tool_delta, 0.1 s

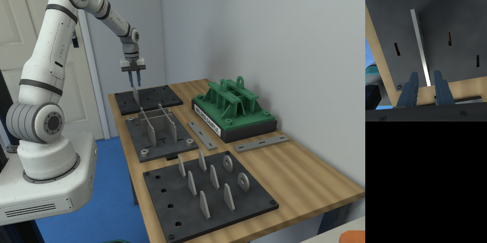R -243 424 1170, 0 100 0, 97 0 24, 23. Base. Camera 527, -2 48 88, 100 3 0

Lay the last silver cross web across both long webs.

R521497508500501488500
